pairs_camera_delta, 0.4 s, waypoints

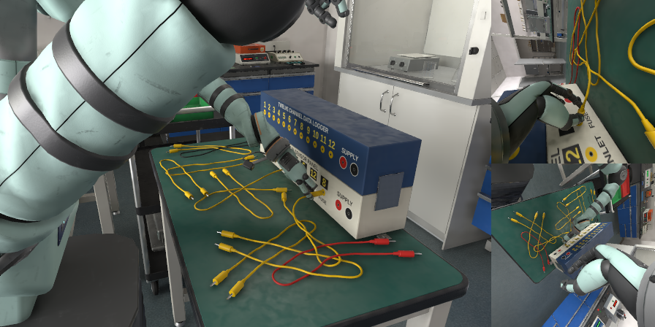R 116 -193 465, 55 83 8, -23 6 97, 8, tips 13 25 105, 13 54 105, 6 37 63. L 161 67 861, 64 62 46, -32 -33 89, 0, tips 13 -30 104, 25 -45 105, 6 -38 52. Base. Camera 458, -1 -92 -39

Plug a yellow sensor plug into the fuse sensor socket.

R: position x=+1 y=+1 z=+0 grip=-1 thumb thumb_x=+0 thumb_y=+0 thumb_z=+0 index index_x=+0 index_y=+0 index_z=+0 middle middle_x=+0 middle_y=+1 middle_z=-1 | L: position x=+1 y=+1 z=+0 rotation rx=+0.0 ry=+0.1 rz=+0.1 thumb thumb_x=+2 thumb_y=-5 thumb_z=-1 index index_x=-5 index_y=+5 index_z=-2 middle middle_x=+0 middle_y=+0 middle_z=+0 | base forward=+0 left=+0 turn_left=+0.0
